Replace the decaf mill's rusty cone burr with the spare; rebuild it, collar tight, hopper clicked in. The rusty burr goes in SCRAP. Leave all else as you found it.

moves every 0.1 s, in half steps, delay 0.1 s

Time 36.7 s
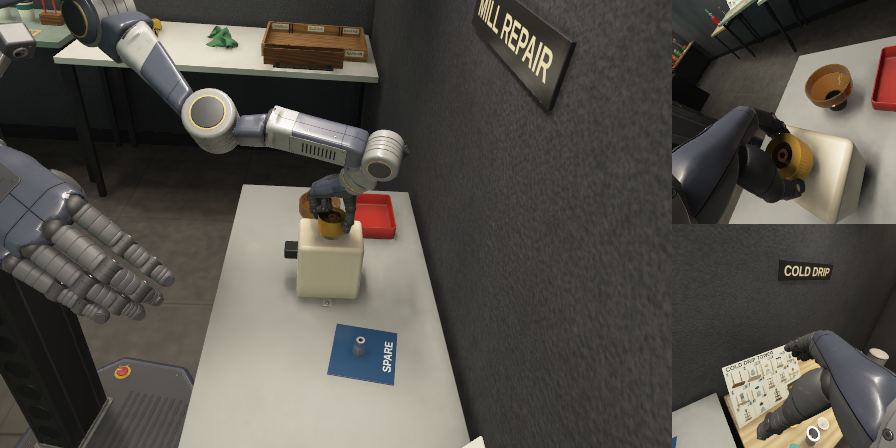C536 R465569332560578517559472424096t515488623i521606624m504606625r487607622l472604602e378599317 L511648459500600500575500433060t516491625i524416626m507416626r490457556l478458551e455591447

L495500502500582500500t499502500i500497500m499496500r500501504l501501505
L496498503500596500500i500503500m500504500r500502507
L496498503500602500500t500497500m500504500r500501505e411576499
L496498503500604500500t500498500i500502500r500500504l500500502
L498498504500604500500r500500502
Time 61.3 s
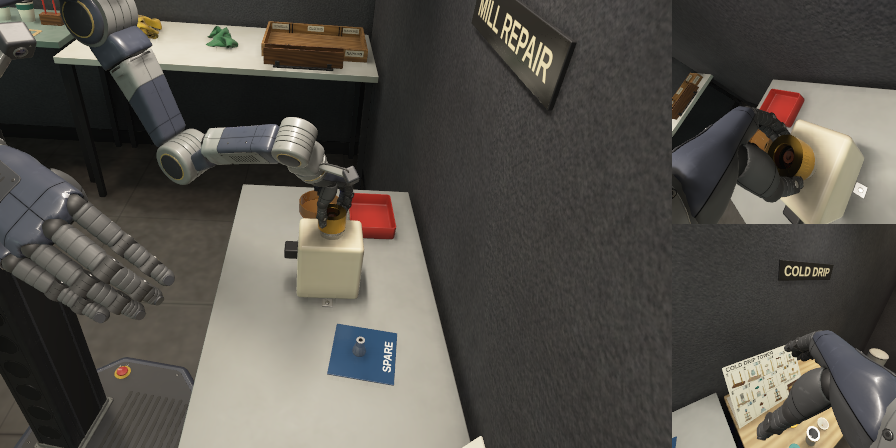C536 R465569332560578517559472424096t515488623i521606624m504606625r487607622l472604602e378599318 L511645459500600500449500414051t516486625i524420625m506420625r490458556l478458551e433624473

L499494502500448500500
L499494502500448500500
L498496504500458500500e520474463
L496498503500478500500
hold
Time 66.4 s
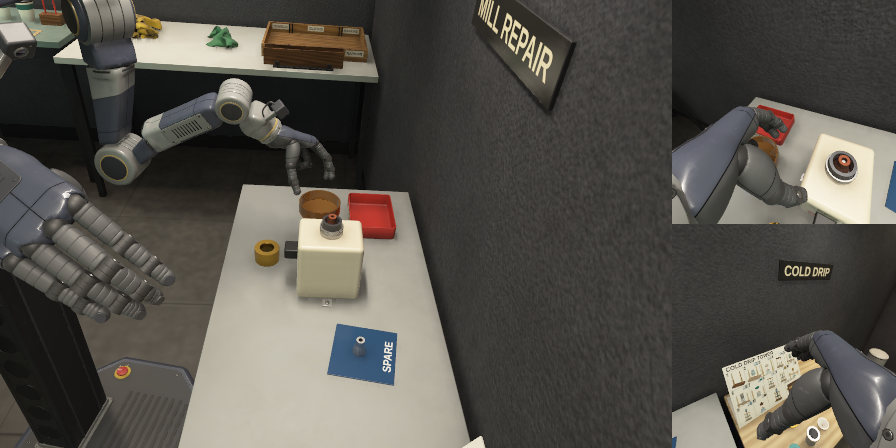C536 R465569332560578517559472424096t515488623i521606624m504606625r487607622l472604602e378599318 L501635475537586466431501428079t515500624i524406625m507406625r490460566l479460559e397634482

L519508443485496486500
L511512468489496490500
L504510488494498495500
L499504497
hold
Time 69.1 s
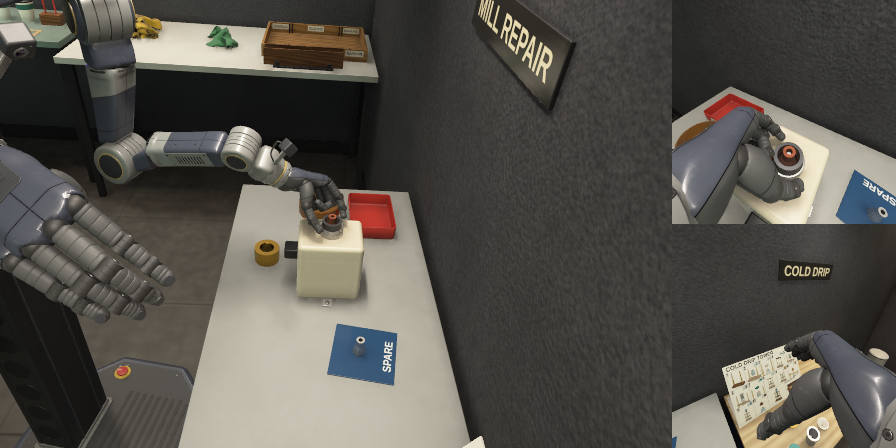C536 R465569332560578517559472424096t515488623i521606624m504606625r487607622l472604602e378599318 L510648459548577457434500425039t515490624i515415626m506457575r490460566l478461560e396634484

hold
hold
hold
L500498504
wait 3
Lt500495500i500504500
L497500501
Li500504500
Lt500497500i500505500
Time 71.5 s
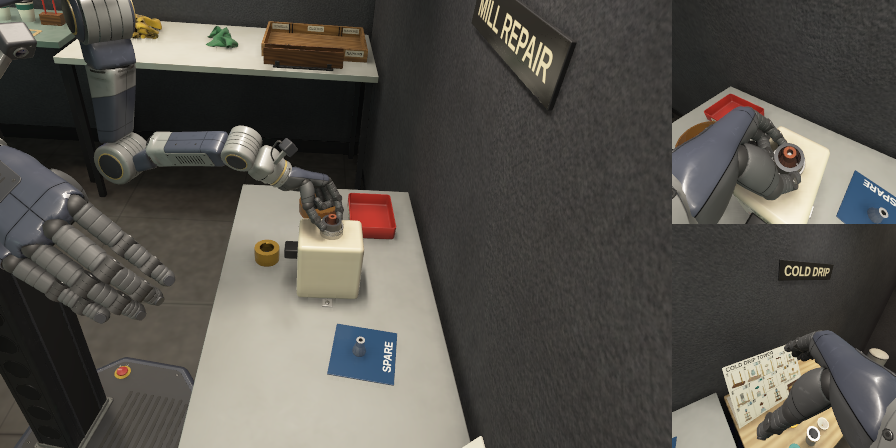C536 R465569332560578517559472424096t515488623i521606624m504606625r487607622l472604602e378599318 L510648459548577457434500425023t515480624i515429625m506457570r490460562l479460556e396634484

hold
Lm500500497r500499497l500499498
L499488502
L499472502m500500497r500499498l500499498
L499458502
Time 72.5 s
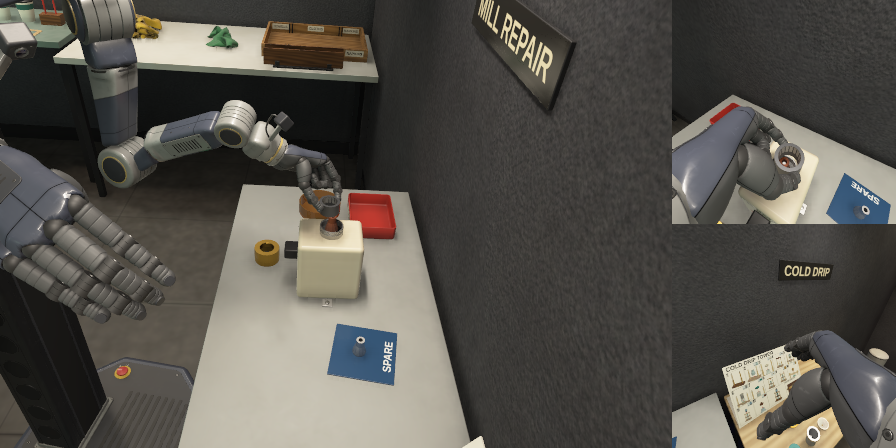C536 R465569332560578517559472424096t515488623i521606624m504606625r487607622l472604602e378599318 L506633454547577457433500426023t515480624i515429625m506455563r490458557l478458551e399633480

L432504426500504500500
L433518423500506500500
L444534423500506500500
L454554426500506500500
L470570434
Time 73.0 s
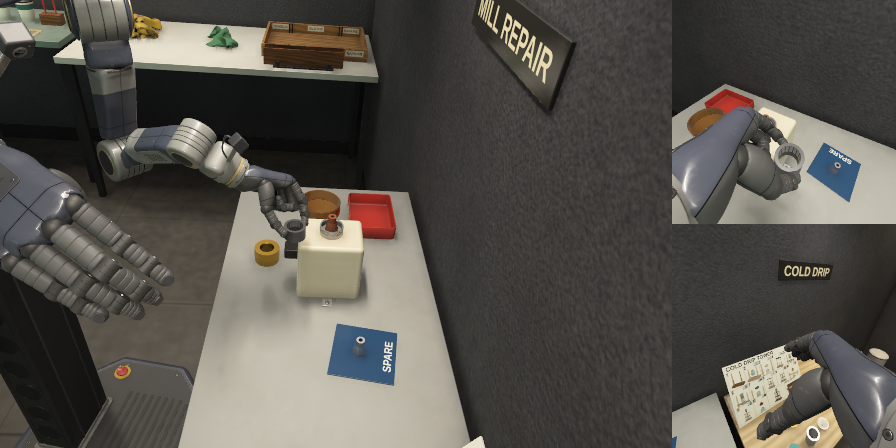C536 R465569332560578517559472424096t515488623i521606624m504606625r487607622l472604602e378599318 L490640433546577455429501429023t515480624i515429625m506455562r490458556l478458551e396634486

L485584444500504500500
L499590453497506501500
L509596464497506501500
L515598470500504500500
L517598470500504500500
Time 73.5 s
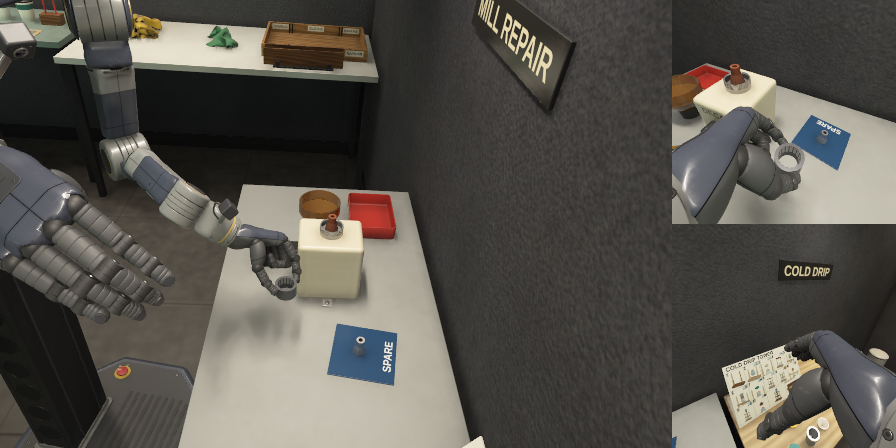C536 R465569332560578517559472424096t515488623i521606624m504606625r487607622l472604602e378599318 L490663421544577453427500432023t515480624i515429625m506455562r490458556l478458551e396634486

L516592472500504500500e508500466
L515586478500504500500
L509570482
L505550494
L500528500
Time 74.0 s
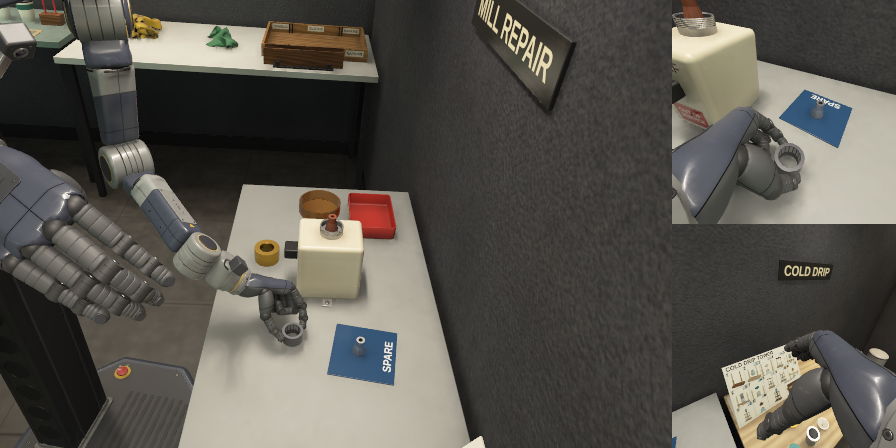C536 R465569332560578517559472424096t515488623i521606624m504606625r487607622l472604602e378599317 L494687414542577452425500434023t515480624i515429625m506455562r490458556l478458551e400633477

L500510504
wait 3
Lt501493499i501507499
L499498502t499500500i500501500
Lt500502500i500499500
Lt500502500i500497500
Lt500503500i500496500
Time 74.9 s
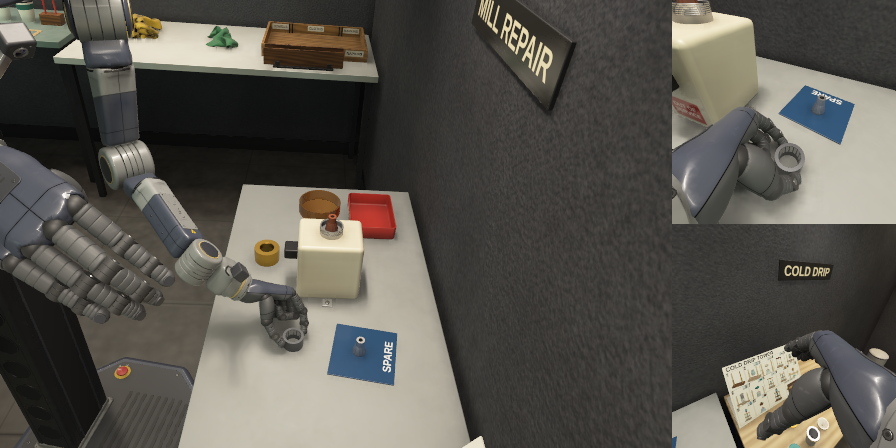C536 R465569332560578517559472424096t515488623i521606624m504606625r487607622l472604602e378599317 L494688414542577452425500434026t515482624i515427625m506455562r490458556l478458551e400633476

L497494501t500507500i500492500m500501503r500501502l500501501
L497476501t500508500i500491500m500501506r500503503l501502505
L500456504r500501506l500501504
L505432513504500504500m500500506r500501504l501502504
L507414521511498510500m500500505r500500503l500501504
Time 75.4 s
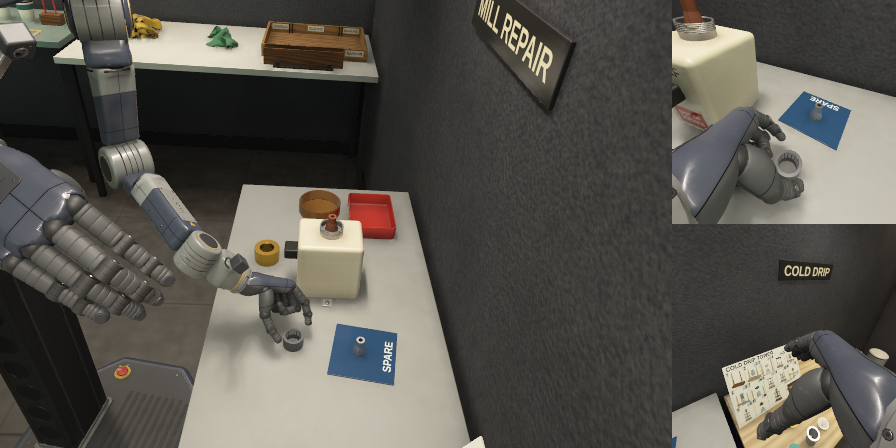C536 R465569332560578517559472424096t515488623i521606624m504606625r487607622l472604602e378599317 L495681414542577452425500434039t515490624i515416625m506456568r490460561l478460555e399633477

L510404525513496513500i500499500m500501505r500500502l501501504
L512400526515496514500r500500502
L511400528515496514500r500500502
L511400528515496514500r500500502
L512400530515496514500r500500502e529484436
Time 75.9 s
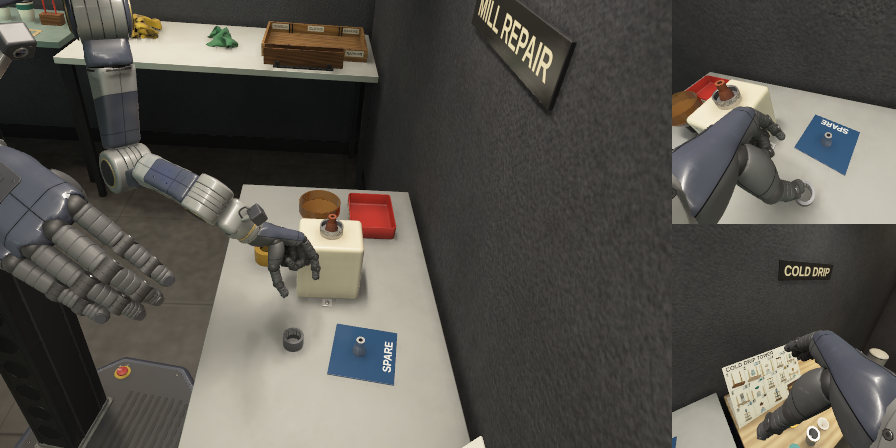C536 R465569332560578517559472424096t515488623i521606624m504606625r487607622l472604602e378599317 L498653422532588466428499431040t515491624i515416625m506457574r490460565l479461559e404632470

L515406537514494516500
L522426555516494517500
L531448578519494516500
L534474588517496515500
L536494594515496514500
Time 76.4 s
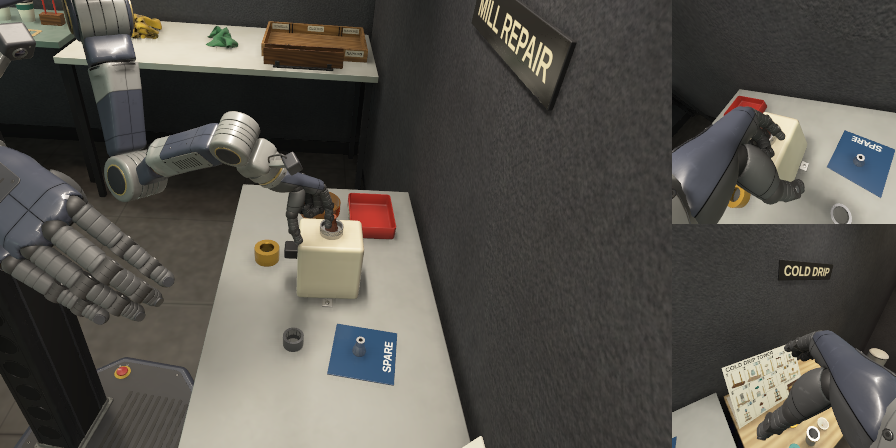C536 R465569332560578517559472424096t515488623i521606624m504606625r487607622l472604602e379599317 L504636439519596481431499427040t515491624i515416625m506457574r490460566l479461559e414627458

L534504590513496513500
L530506579513496511500
L522506560512496508500
L514504540508498506500
L505502521
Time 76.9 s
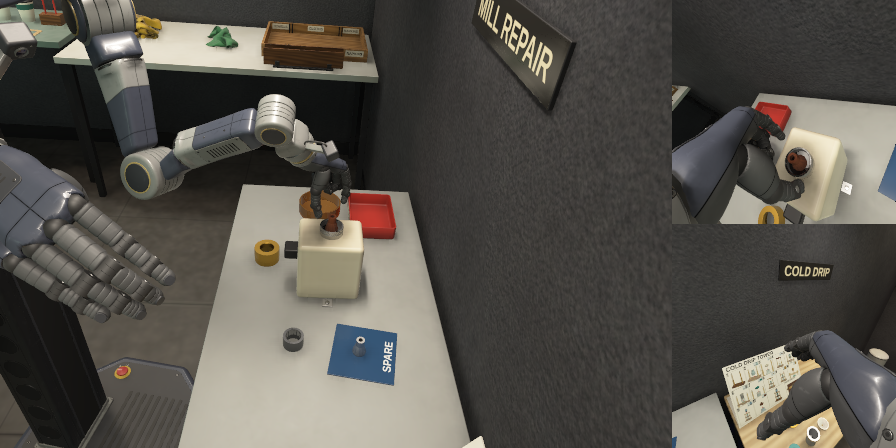C536 R465569332560578517559472424096t515488623i521606624m504606625r487607622l472604602e378599317 L510637457509599491434500425040t515491624i515415625m506457574r490460566l479461559e420625458

hold
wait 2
L499500502
L499502502t500496500i500504500
L498512504t500495500i500510500
L498524504i500505500
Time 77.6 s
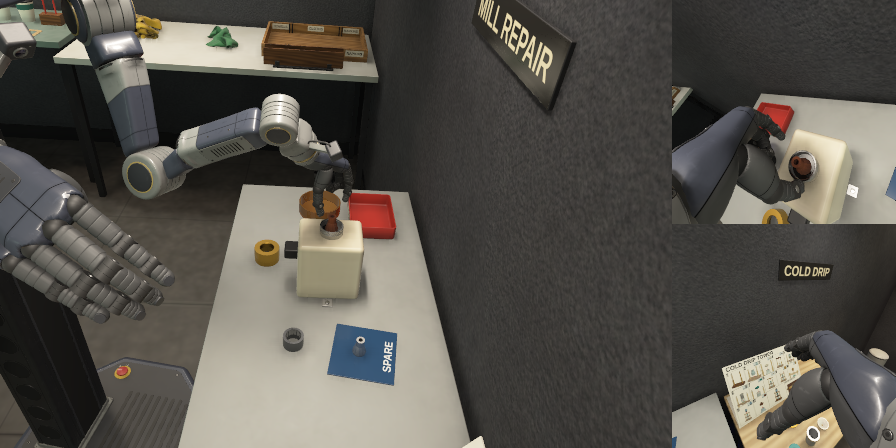C536 R465569332560578517559472424096t515488623i521606624m504606625r487607622l472604602e378599317 L511637459509599492434500425039t515490624i515416625m506457574r490460566l479461559e421625458

L497532501t500496500i500505500
L497532501t500497500i500503500
L499526502t500496500
L498522504t500496500
Li500505499r500500499
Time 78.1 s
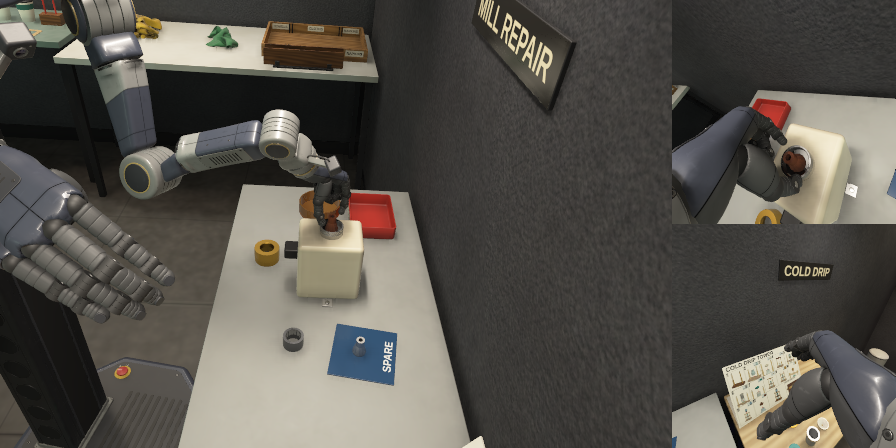C536 R465569332560578517559472424096t515488623i521606624m504606625r487607622l472604602e378599317 L511646459509599492434500425027t515483624i515425626m506457574r490460566l479461559e418627461

L499502502i499500500r500499500
Li500499500
hold
Lt500497500i500504500
Lt500495500
Li500505500r500501500
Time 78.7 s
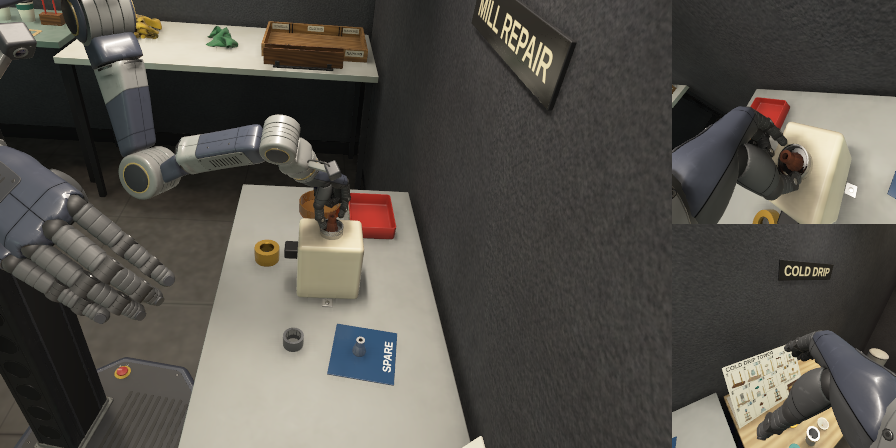C536 R465569332560578517559472424096t515488623i521606624m504606625r487607622l472604602e378599317 L511647459509599492434500425024t515480624i515427625m506457574r490459566l479461559e418627461

Lt500496500i500505500
Lt500496500i500505500
Lt500496500i500505500
Lt500496500i500505500
L496500503t500496500i500505500
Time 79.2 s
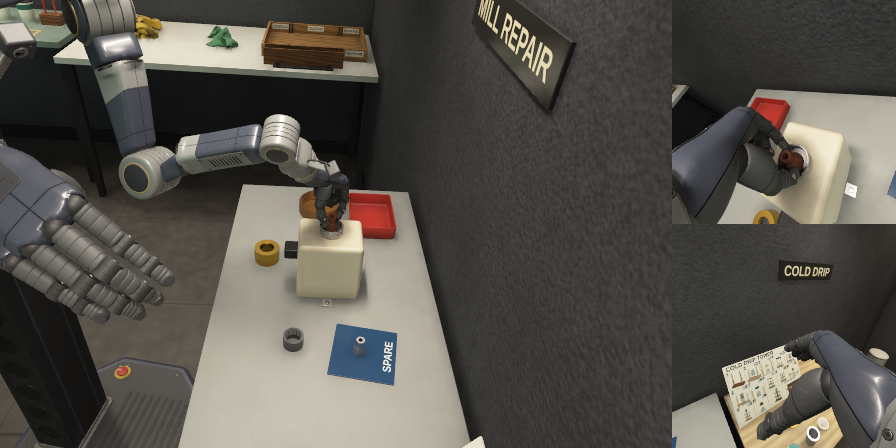C536 R465569332560578517559472424096t515488623i521606624m504606625r487607622l472604602e378599317 L511647459509599492434500425012t515473624i515435626m506457574r490460566l479461559e418627461

Lt499496500i500505500
Lt500496500i501506500
Lt500496500i500501500
Lt500496500
Lt500493498i501510497
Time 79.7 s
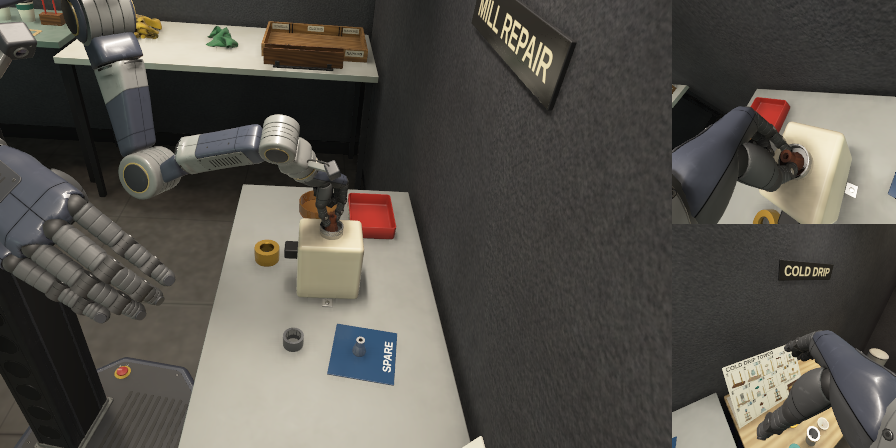C536 R465569332560578517559472424096t515488623i521606624m504606625r487607622l472604602e378599317 L511647459509599492434500425005t515468625i515439626m506457574r490460566l479461559e418627461

Lt502480493i504524491m500500497r500499498l500499498
Lt504468485i507535482r500500497l500500497
Lt505465483i508537479m500500497r500500497l501500497
Lt505465482i508537479m500500497r500500497l501499497
Lm500500497r500500497l501499498
Lm500500497r500500497l500500498
Lm500500497r500500497l500500498
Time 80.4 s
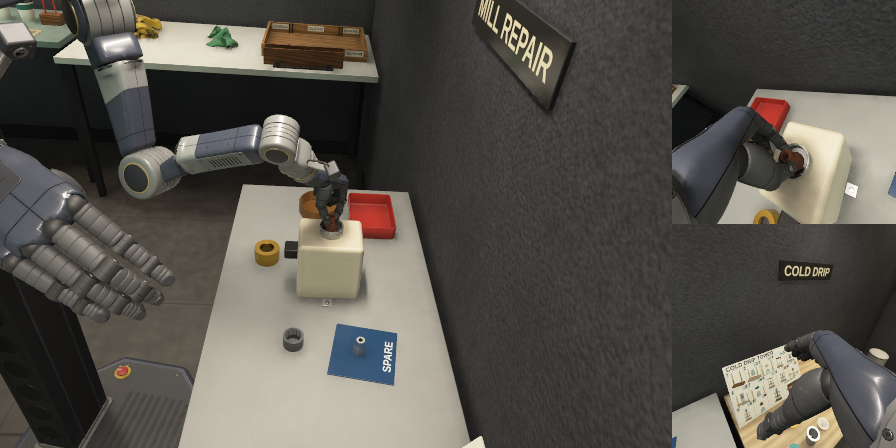C536 R465569332560578517559472424096t515488623i521606624m504606625r487607622l472604602e378599317 L511647459509599492434500425002t515466624i516441626m506457569r490460561l479460555e418627461

hold
Lm500500497r500499497l500499498
L499498502
hold
Lm500499498r499499499l500499499
hold
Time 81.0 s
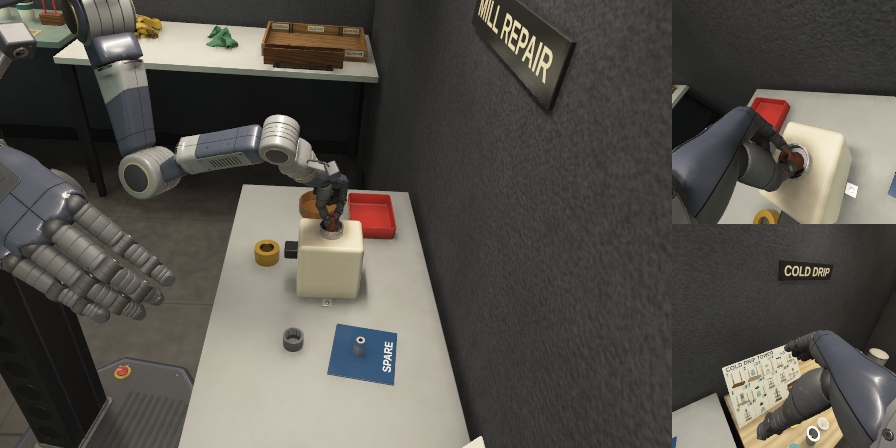C536 R465569332560578517559472424096t515488623i521606624m504606625r487607622l472604602e378599317 L511647459509599492434500425002t515466624i516441626m507456564r490459557l479459551e418627461

hold
Lr500498499
L499496502
hold
L499494502
L497492501
L499490502
L499486502
L497482501
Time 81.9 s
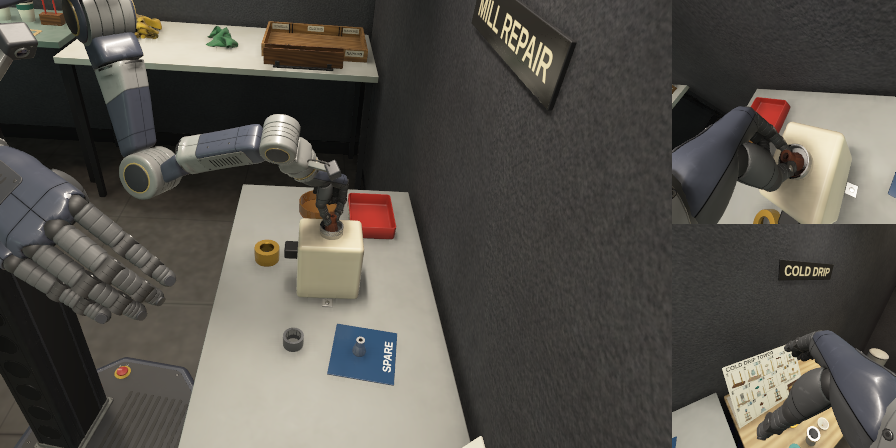C536 R465569332560578517559472424096t515488623i521606624m504606625r487607622l472604602e378599317 L511646459508599492434500425003t515466624i516441626m507455563r490457556l478459551e418627461

L497480501
L497480501
L496474503
L496476503
L497478501
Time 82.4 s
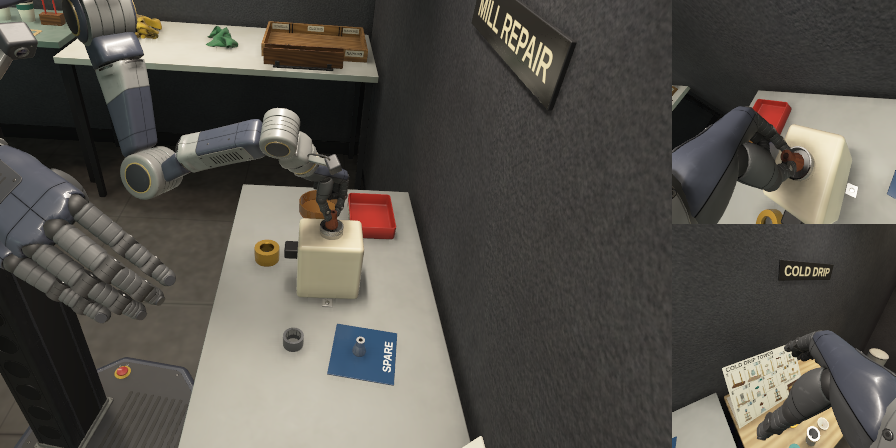C536 R465569332560578517559472424096t515488623i521606624m504606625r487607622l472604602e378599317 L511643459509599492433500425003t515466624i516441626m507455563r490457556l478459551e419626460

L497480501
L496482503
hold
hold
hold
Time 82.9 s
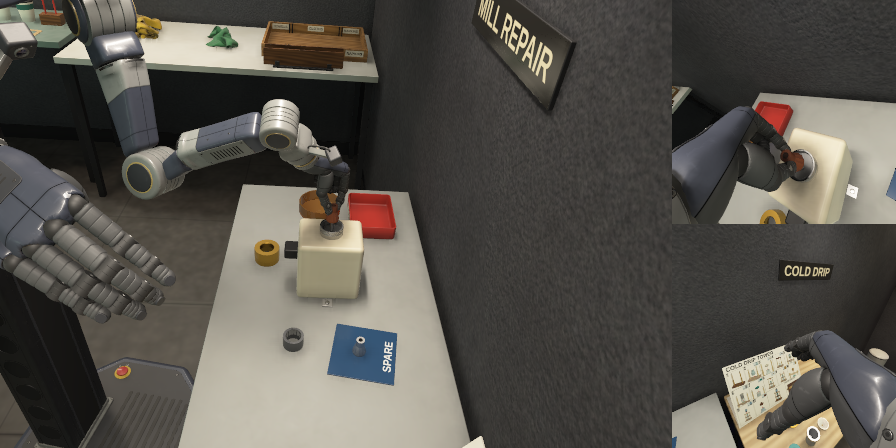C536 R465569332560578517559472424096t515488623i521606624m504606625r487607622l472604602e378599317 L511639459509599492433500425002t515466624i516441626m507455563r490457556l478459551e421626459

hold
L500486504t505469486i507535482
L503470508500498500500t504474489i506530486
L513474533t503477491i505526488
L524496563500496500500t502480493i504524490
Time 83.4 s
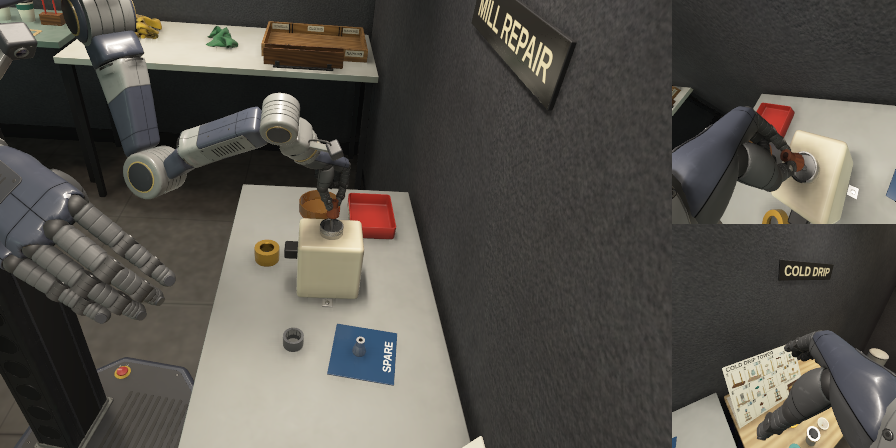C536 R465569332560578517559472424096t515488623i521606624m504606625r487607622l472604602e378599317 L512635460509599492434500425003t515466624i516441626m507455563r490457556l478459551e423624458

L535512587500494500500t502482493i504522491e522494509
L540518596500492500500t502483494i503520492
L540524596500492500500
L541532594501492498500t504484495i500518493
L538540590501492498500t505485495
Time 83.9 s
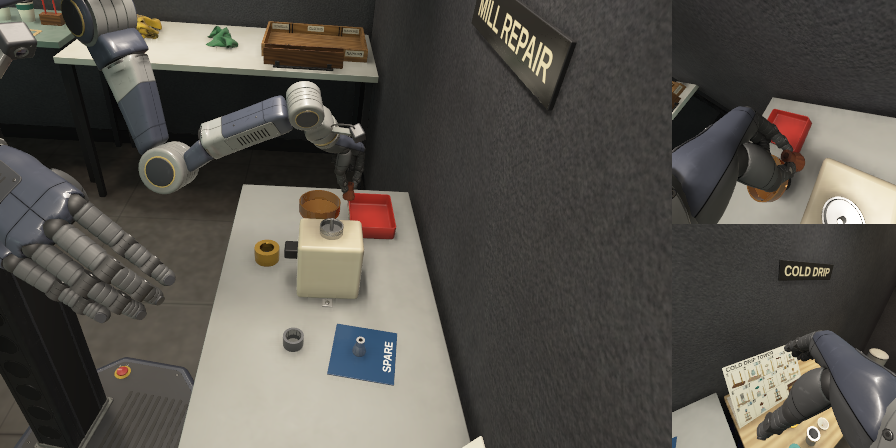C536 R465569332560578517559472424096t515488623i521606624m504606625r487607622l472604602e378599318 L522640484509599493439500421003t513467624i519442626m507455563r490457556l478459551e431623462

L536546589500494500500i500517493
L534554584498494499500
L534560579499492497500
L532566576501492498500t501485495i503516494
L531570573501494498500
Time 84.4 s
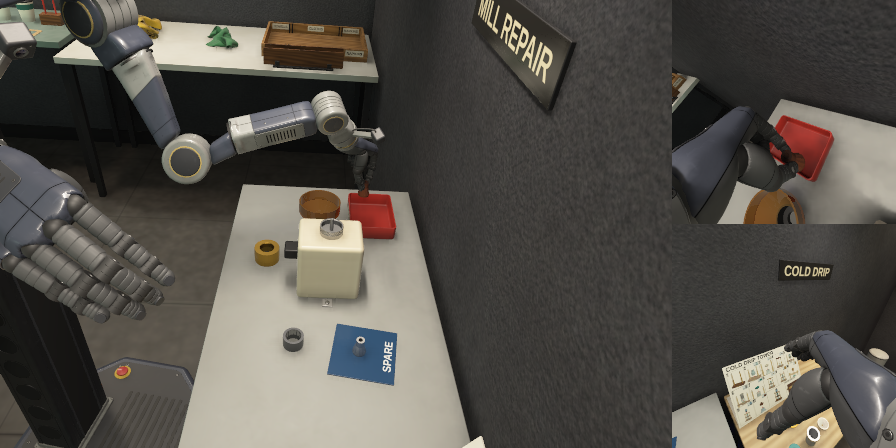C536 R465569332560578517559472424096t515488623i521606624m504606625r487607622l472604602e378599318 L532654507509599493444499417004t517468624i516442626m507455563r490457556l478459551e438620469

L527568567501494498500
L524560559501494498500t501485496
L518544545501494498500
L512530530
L505514516
